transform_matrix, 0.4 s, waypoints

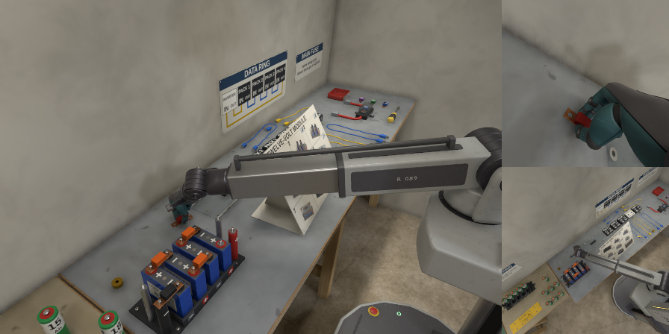R 815 309 15, 0 0 -100, 96 -29 0, 16, tips 15 31 121, 24 62 123, 6 62 123, -8 30 73, -17 31 65. Base. Camera 164 862 762, 46 -69 -55, -83 -55 0
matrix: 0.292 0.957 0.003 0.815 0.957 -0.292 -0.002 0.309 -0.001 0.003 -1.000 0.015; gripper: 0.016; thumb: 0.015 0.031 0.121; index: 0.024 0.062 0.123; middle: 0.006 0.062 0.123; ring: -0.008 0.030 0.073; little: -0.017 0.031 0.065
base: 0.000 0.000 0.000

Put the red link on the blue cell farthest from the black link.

matrix: 0.292 0.957 0.003 0.815 0.957 -0.292 -0.002 0.309 -0.002 0.003 -1.000 0.024; gripper: 0.001; thumb: 0.017 0.051 0.114; index: 0.023 0.053 0.120; middle: 0.005 0.053 0.118; ring: -0.008 0.028 0.068; little: -0.016 0.030 0.060
